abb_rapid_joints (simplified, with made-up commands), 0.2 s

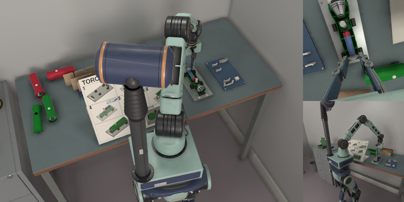R joints 19 39 -9 94 8 48 -42, 513 -227 57, 0 1 -100, -18 98 1, 34. Torso joints 403. Base. Camera -670 190 1355, 61 -11 -79, -21 -98 -3
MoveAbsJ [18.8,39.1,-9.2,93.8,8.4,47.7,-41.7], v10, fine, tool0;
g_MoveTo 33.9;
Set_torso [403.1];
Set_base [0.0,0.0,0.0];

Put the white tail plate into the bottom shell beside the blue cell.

g_MoveTo 48.9;
